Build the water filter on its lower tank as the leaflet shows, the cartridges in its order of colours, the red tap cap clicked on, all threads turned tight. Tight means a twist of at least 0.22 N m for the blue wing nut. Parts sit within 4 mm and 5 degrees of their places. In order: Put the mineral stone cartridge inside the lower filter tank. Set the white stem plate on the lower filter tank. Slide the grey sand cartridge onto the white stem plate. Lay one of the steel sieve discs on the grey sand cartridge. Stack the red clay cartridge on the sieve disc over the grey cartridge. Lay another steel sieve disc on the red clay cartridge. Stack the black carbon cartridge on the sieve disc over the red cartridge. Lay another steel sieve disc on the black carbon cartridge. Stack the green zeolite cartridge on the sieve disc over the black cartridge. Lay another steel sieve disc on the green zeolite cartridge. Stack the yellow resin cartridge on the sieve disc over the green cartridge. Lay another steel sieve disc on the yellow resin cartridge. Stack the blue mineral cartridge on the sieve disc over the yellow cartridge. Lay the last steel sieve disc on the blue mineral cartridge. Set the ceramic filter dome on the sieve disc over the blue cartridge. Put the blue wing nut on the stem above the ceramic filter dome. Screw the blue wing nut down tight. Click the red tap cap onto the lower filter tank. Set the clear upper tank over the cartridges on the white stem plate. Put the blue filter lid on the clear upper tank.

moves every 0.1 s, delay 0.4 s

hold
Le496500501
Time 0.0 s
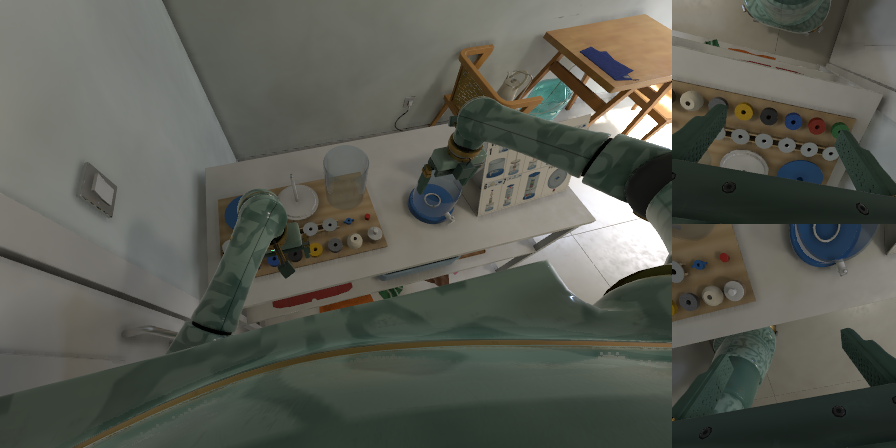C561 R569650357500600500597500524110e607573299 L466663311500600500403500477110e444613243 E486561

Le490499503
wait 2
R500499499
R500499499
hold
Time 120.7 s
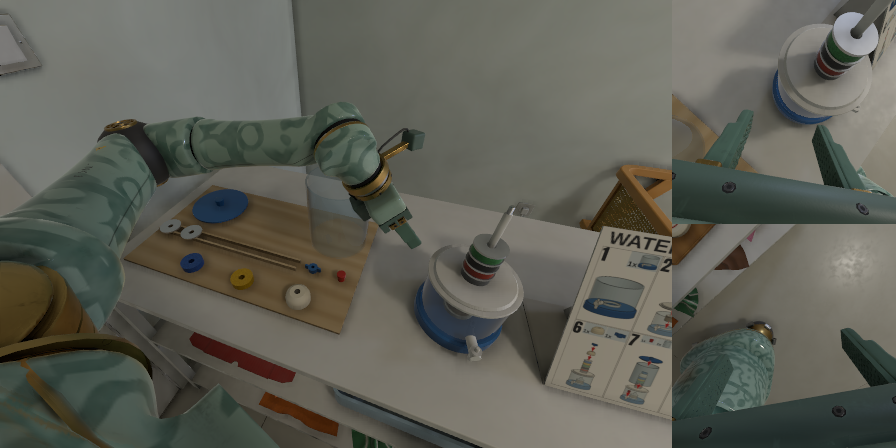C542 R609657216500600500572500431110e613563155 L528590341556582511519500402061e430551339 E536542

L441524510
L441524507500501501500
L440524505
L441523502e473484467
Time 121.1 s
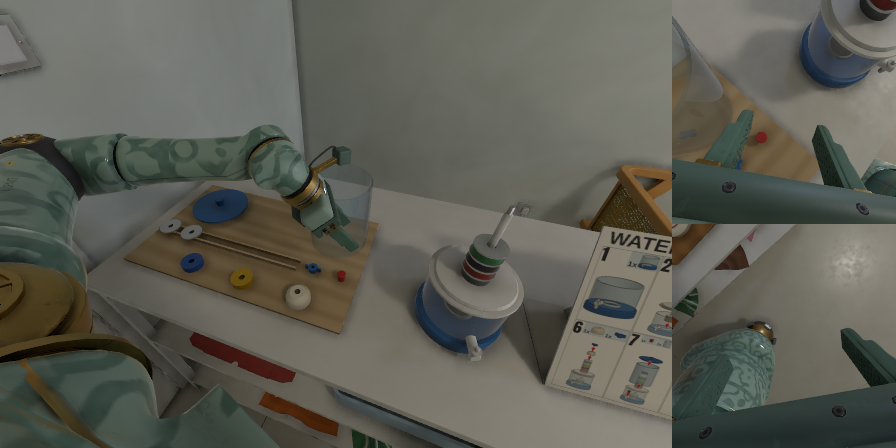C542 R609657216500600500572500431110e613563155 L503600348556582510519500402061e405551328 E536542

L440523500
L440523499
L440524498
L442523498500501500500
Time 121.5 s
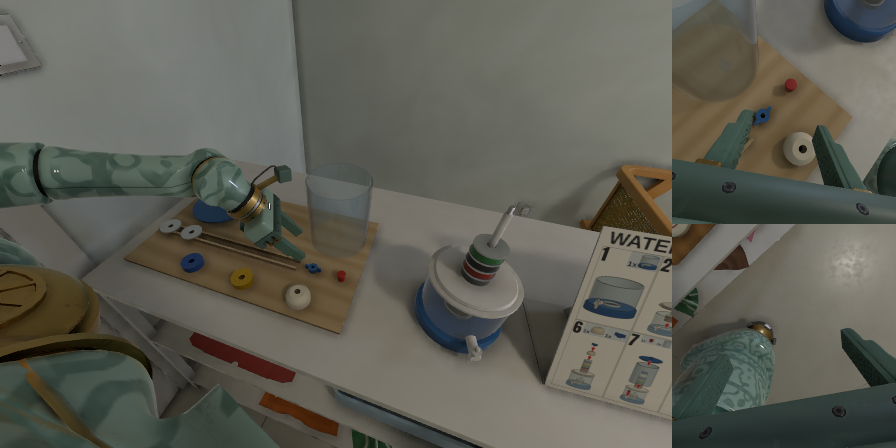C542 R609657216500600500572500431110e613563155 L474612350556583510518500402061e386543309 E536542

L448520498e491500481
L460515498
L478509499500501501500
hold
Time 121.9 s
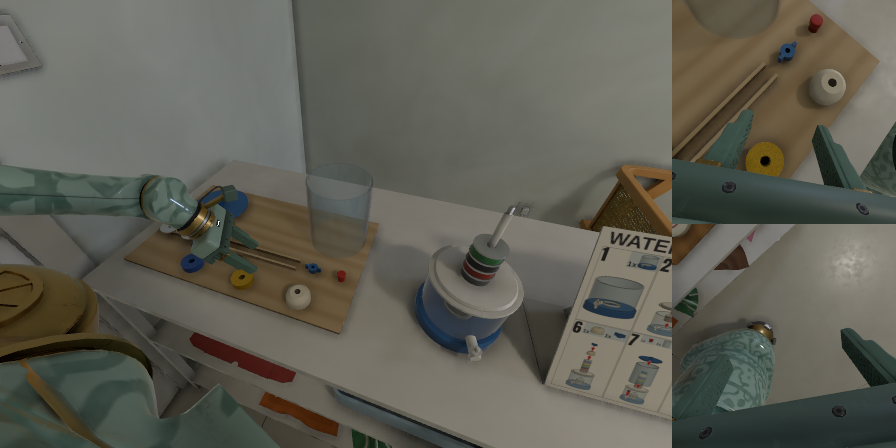C542 R609657216500600500572500431110e613564155 L451621350556582510518500402061e380539300 E536542

hold
hold
hold
hold
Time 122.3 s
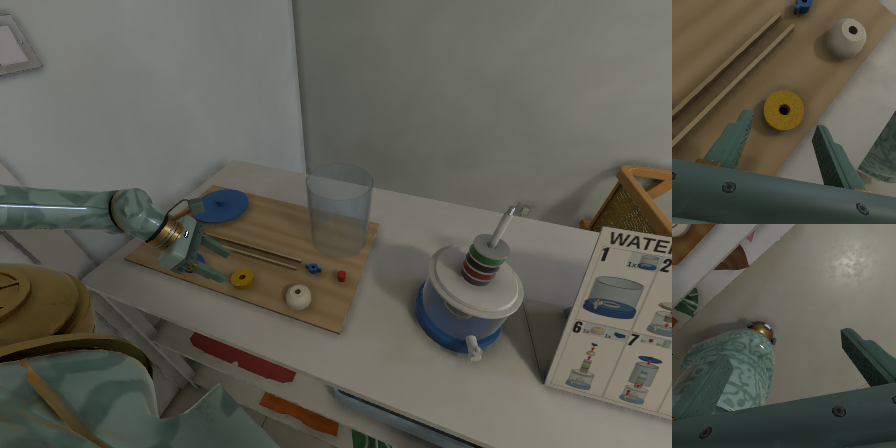C542 R609657216500600500572500431110e613564155 L437627350556582510517500401061e378539294 E536542

L505509500
L510518500
L512521501
L511518501500499500500
L510516501
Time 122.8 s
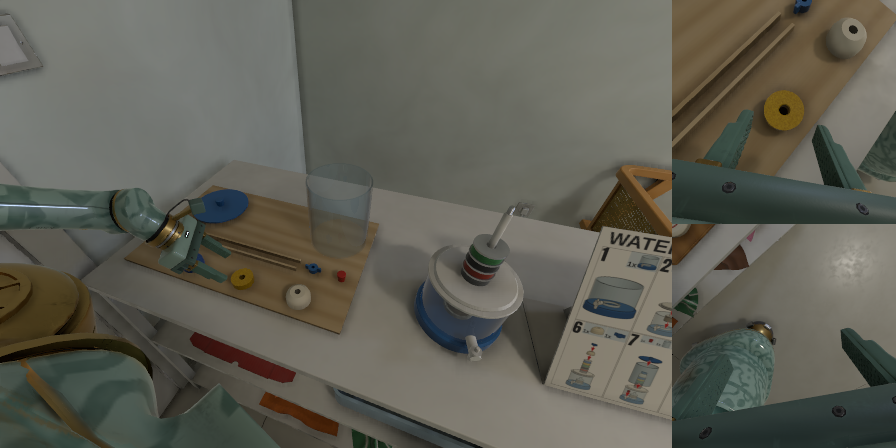C542 R609657216500600500572500431110e613564155 L437627350556583510517500401061e378539294 E536542

L509513501
L505508501
hold
hold
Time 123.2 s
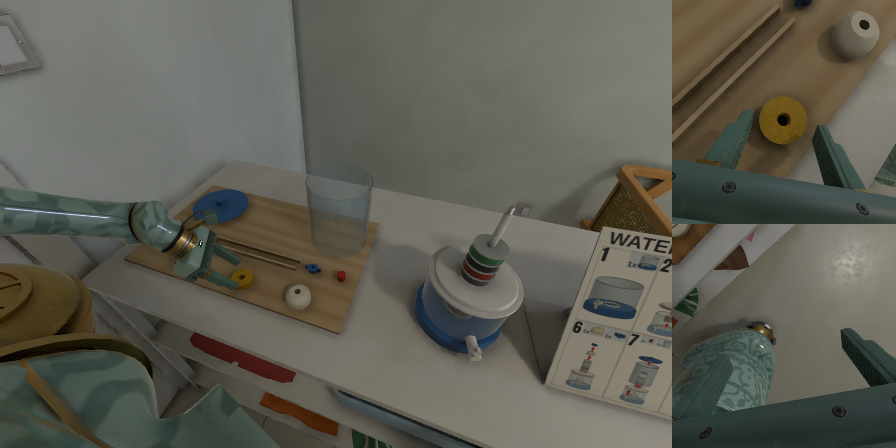C542 R609657216500600500572500431110e613564155 L442636350556583510517500402061e381543301 E536542

hold
hold
L500499500500500500460
L500499499500500500460
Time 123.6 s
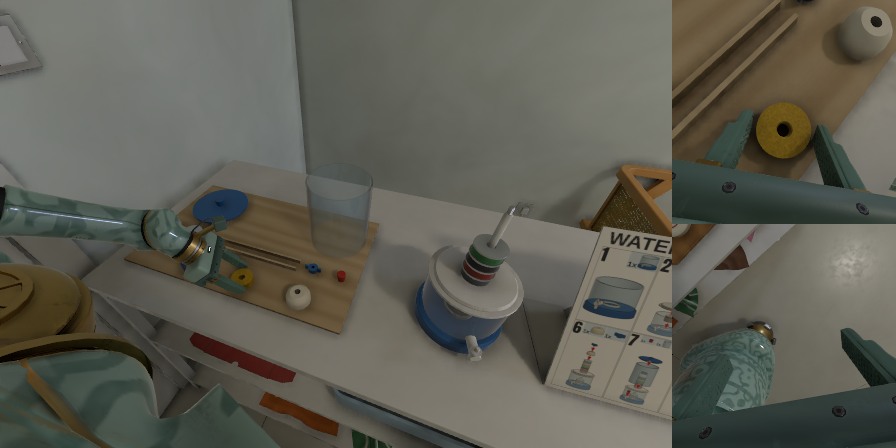C542 R609657216500600500572500431110e613564155 L444639350556583510518500402061e382544303 E536542

L500500499500500500460
L500500500500500500490
L501497500500500500490
L503482500500500500490
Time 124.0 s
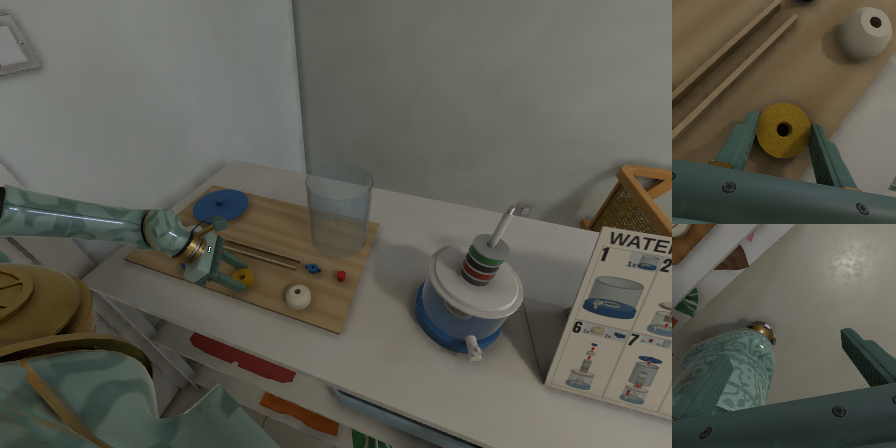C542 R609657216500600500572500431110e613564155 L444638350556583510518500402050e382544303 E536542

L508466500
L524461500
L541463500
L551465501
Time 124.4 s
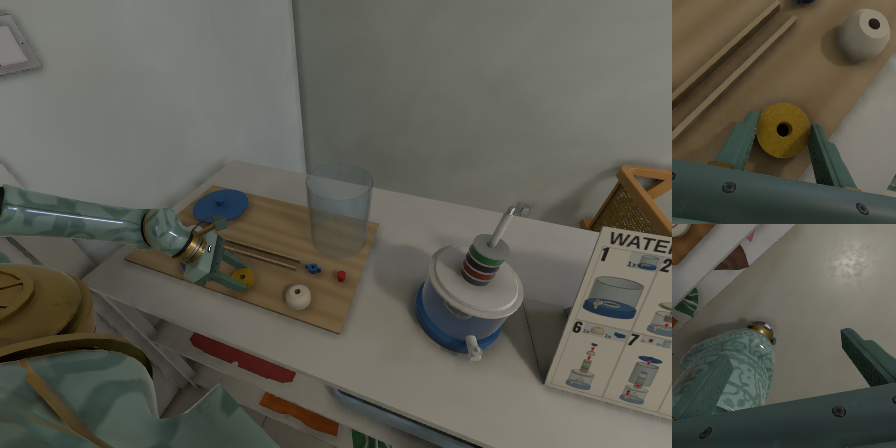C542 R609657216500600500572500431110e613564155 L444637350556583510517500402050e382543303 E536542

L554466501
L554468500500499499500
L555467500
L554467498
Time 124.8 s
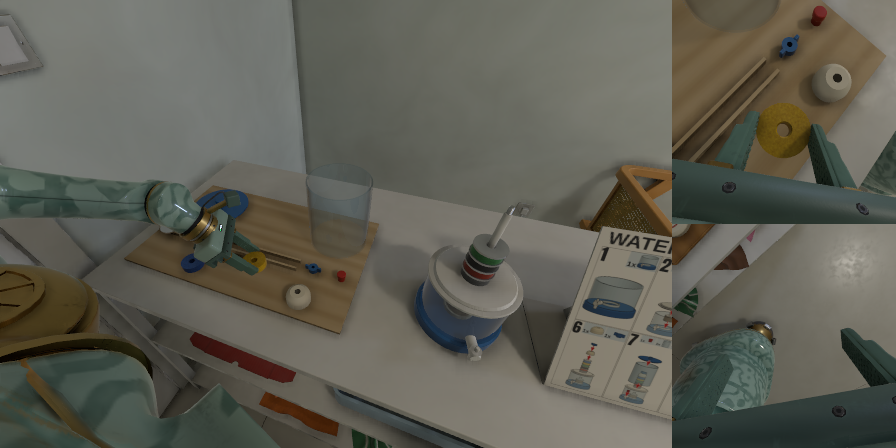C542 R609657216500600500572500431110e613564155 L457621351555583510517500402050e381540301 E536542

L554467496
L553468493
L553467491e536507533
L553467488500499500500e542503533
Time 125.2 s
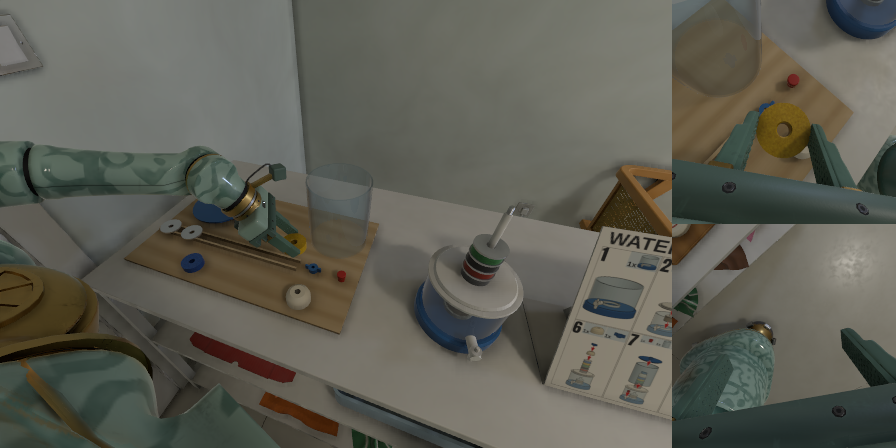C542 R609657216500600500572500431110e613564155 L484605351555583510518500402050e390545314 E536542

L552466486
L550467483
L550467482
L550467479
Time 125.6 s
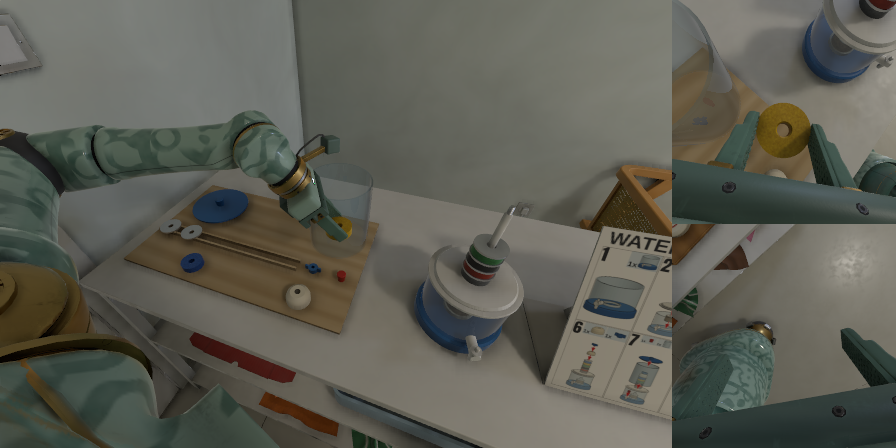C542 R609657216500600500572500431110e613563155 L504592348555583510519500402050e401549325 E536542

L550467478501499499500
L549467478
L547468478
L540473480
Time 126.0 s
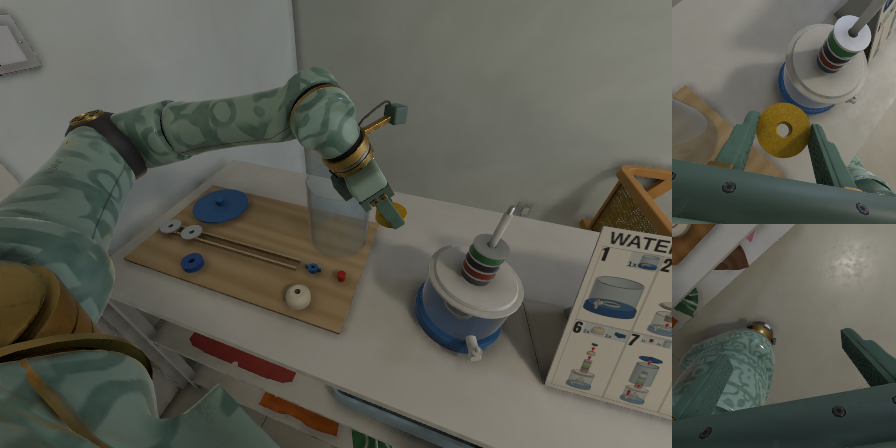C542 R609657216500600500572500431110e613563155 L527578340555583510519499402050e423548338 E536542

L532478484
L518487491
hold
L499499500
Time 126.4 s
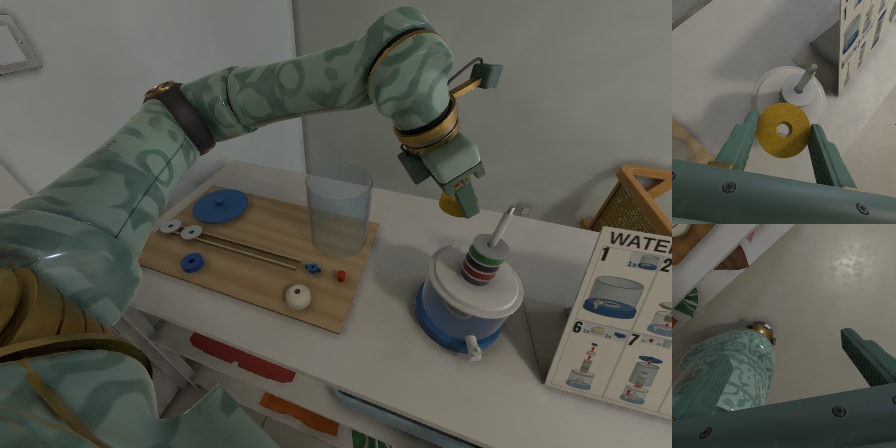C542 R609657216500600500572500431110e613563155 L549563330555583512520500402050e453538342 E536542

hold
L502500500
L511500502
L520499505
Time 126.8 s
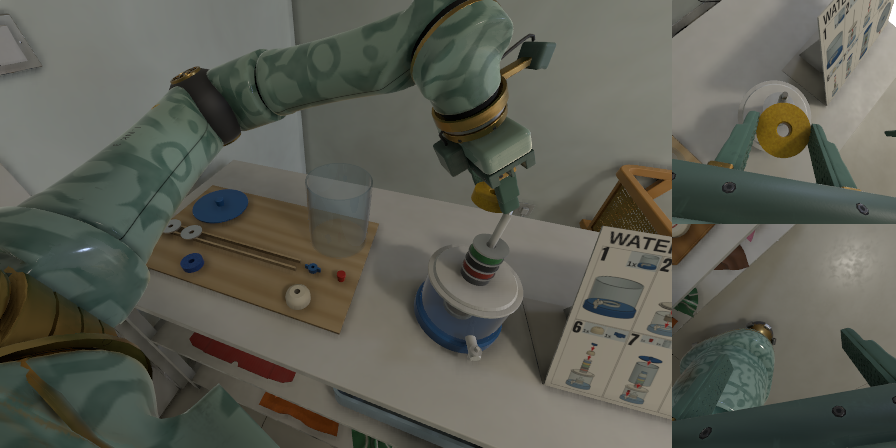C542 R609657216500600500572500431110e613563155 L554560328555582511520500402050e459536341 E536542

L523499506
L520500505
L513503503
L506507501
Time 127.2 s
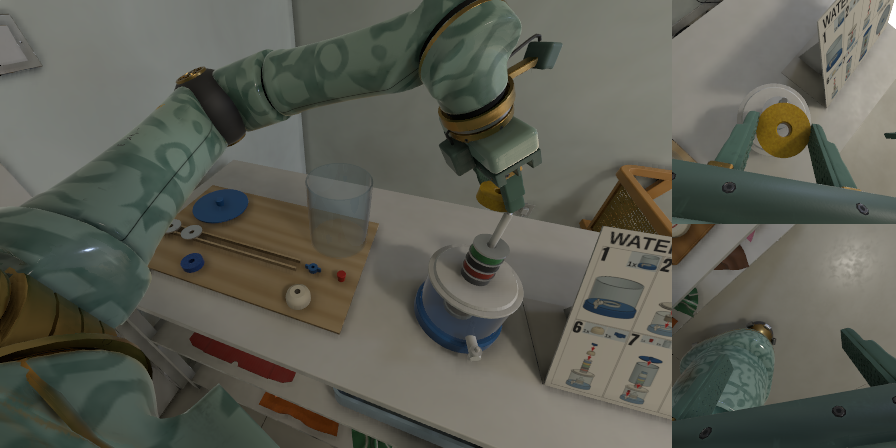C542 R609657216500600500572500431110e613563155 L559560329555583511520500402050e463536341 E536542

L502511500
L500513500
L499513500
L499515500
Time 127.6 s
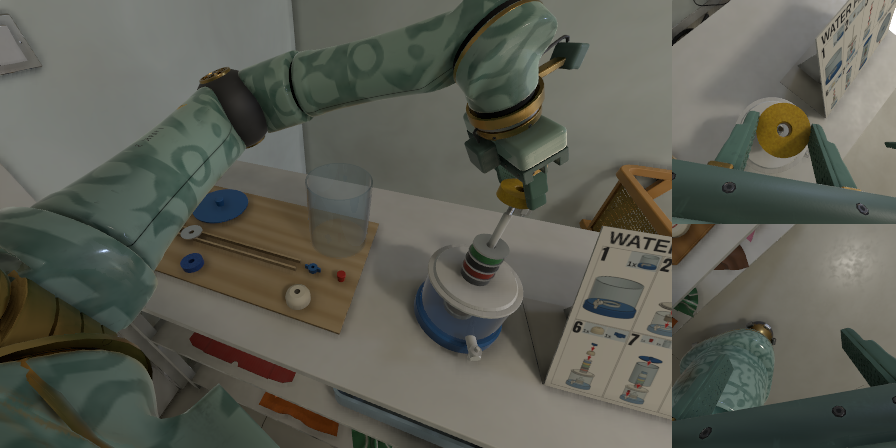C542 R609657216500600500572500431110e613563155 L565561331555583511520500402050e467536340 E536542

L500521500
L500527499
L500531499
L499533500
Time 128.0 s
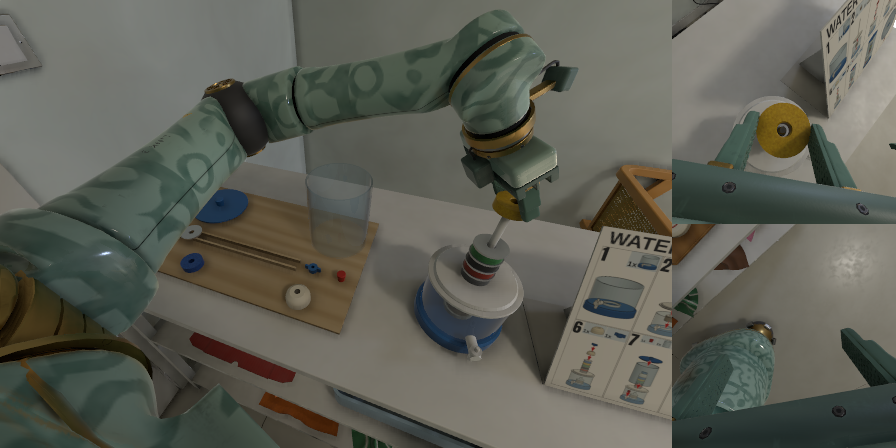C542 R609657216500600500572500431110e613563155 L565567331555582511520500402050e467539340 E536542

L499526500
L499517499
L499508500
hold
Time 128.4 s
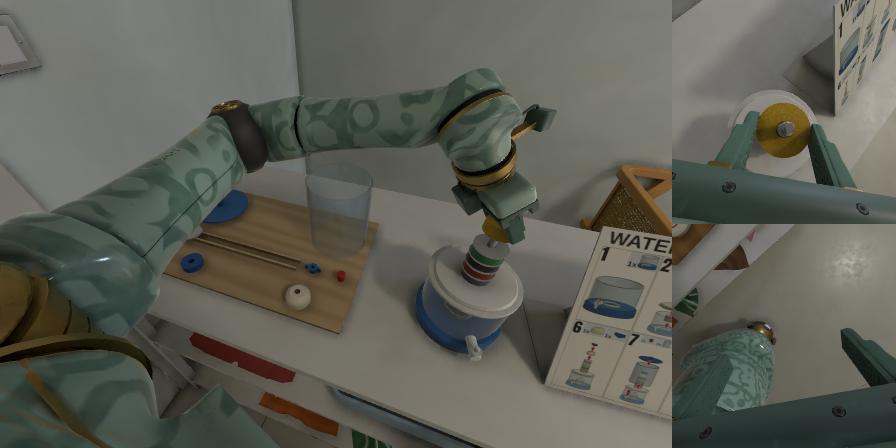C542 R609657216500600500572500431110e613563155 L565579331555583511520500402050e467546341 E536542

hold
L500500500500500501515
hold
L500499500500500500500
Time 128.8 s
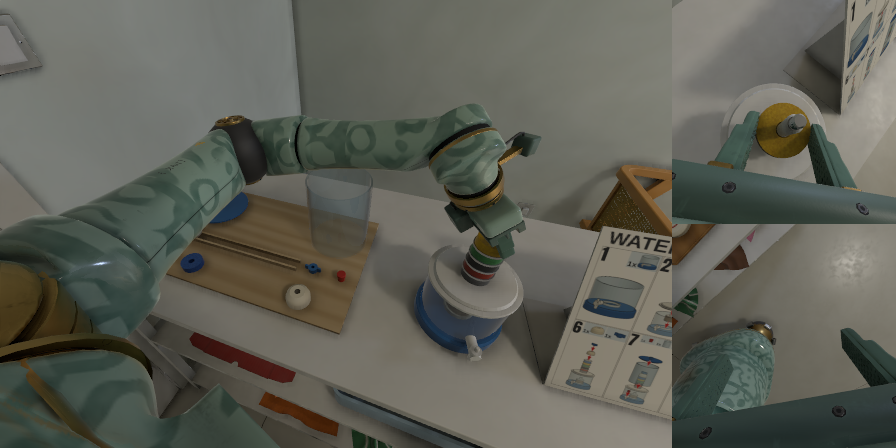C542 R609657216500600500572500431110e613563155 L565586331556582511520500402050e466551341 E536542

hold
L497497499
L489486499
L478475500500499500500
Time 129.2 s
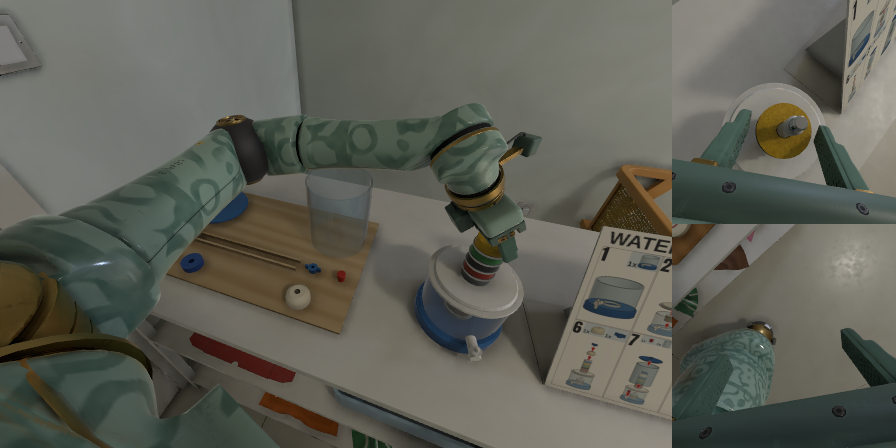C542 R609657216500600500572500431110e613563155 L565586331555583511520500402065e466550340 E536542

L463474508500493500500
L452481518500486500500
L445490526500482500500
L442496531500480500500
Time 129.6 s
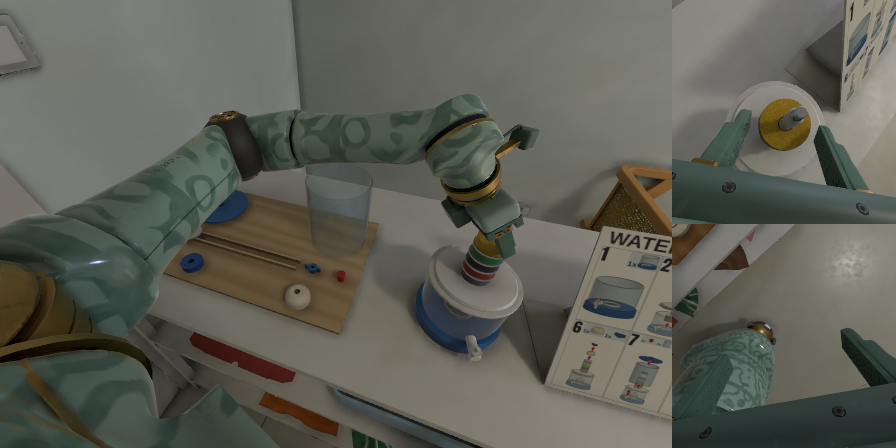C542 R609657216500600500572500431110e613563155 L561580331555583512521500402065e462547341 E536542

L442499533499479501500
L441499534499479501500
L441499533500479501500
L440501533500479501500e453496484
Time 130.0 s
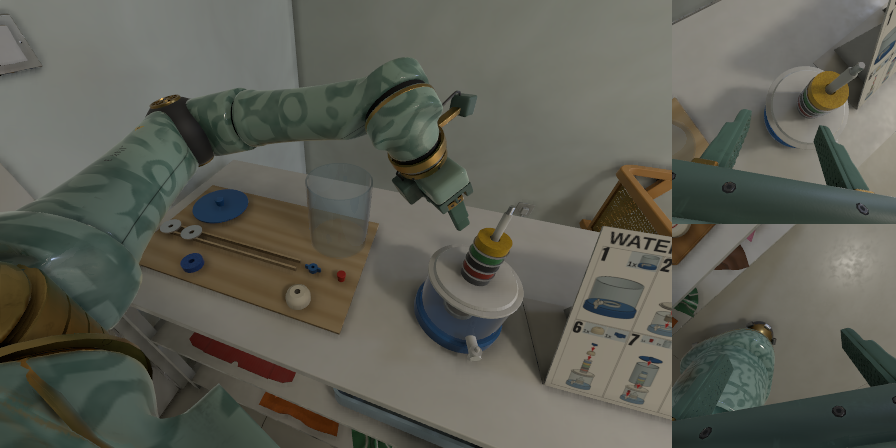C542 R609657216500600500572500431110e613563155 L541575339552582523540500408065e447544342 E536542

L439503531500478500500e453497480
L438506530500478500500
L439510527500478501500
L440513525500478501500
